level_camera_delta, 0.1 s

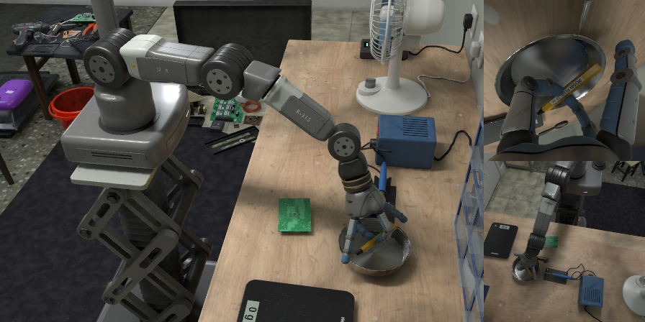R 226 852 775, 29 88 -37, 54 -47 -70, 8, tips 0 -12 111, 88 0 115, 0 10 111, -91 0 113. Camera 902, -4 62 78, 100 7 0

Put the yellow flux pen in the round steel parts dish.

R499512501500500500496t500501498i501500499m500498499r500500500
